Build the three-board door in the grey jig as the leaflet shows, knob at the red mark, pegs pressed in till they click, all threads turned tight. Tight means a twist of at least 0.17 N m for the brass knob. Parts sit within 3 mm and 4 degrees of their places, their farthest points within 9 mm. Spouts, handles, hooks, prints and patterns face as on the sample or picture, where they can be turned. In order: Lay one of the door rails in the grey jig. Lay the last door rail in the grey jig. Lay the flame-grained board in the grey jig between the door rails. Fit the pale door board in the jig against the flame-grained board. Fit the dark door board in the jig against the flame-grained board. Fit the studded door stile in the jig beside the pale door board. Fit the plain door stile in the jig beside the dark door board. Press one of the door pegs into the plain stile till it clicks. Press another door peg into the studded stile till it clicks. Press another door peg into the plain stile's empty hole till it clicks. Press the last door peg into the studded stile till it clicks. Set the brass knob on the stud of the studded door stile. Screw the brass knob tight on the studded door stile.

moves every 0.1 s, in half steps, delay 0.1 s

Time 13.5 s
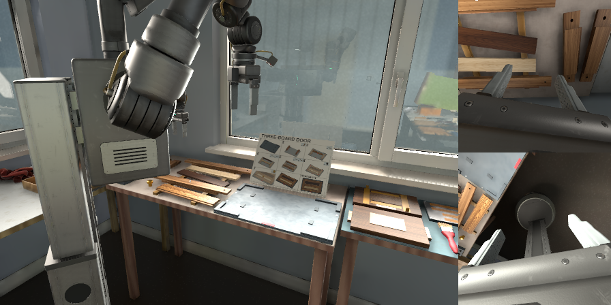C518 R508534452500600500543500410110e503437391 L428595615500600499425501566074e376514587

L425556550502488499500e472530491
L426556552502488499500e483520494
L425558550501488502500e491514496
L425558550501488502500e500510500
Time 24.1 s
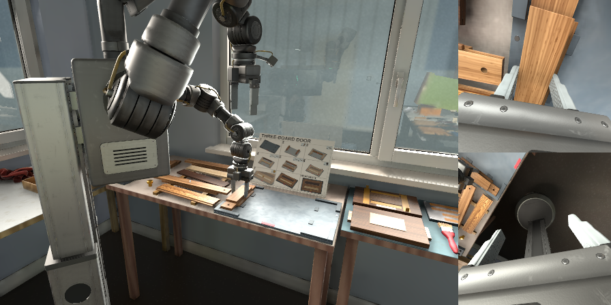C518 R508534452500600500543500410110e502437391 L510644535499600499589500455052e470536561

L493504504
L498508501
hold
L499504498
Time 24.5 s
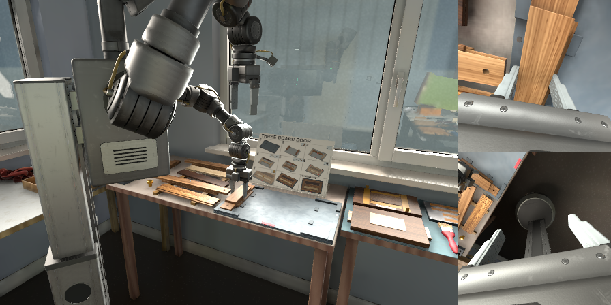C518 R508534452500600500543500410110e502437391 L509645536500600500590500455052e469537562

hold
hold
L500500500500500500515
hold
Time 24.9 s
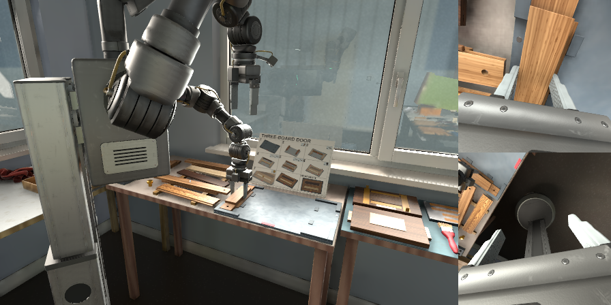C518 R508534452500600500543500410110e503437391 L509645536500600500590500455052e469537562

hold
hold
L500496500
L500480500
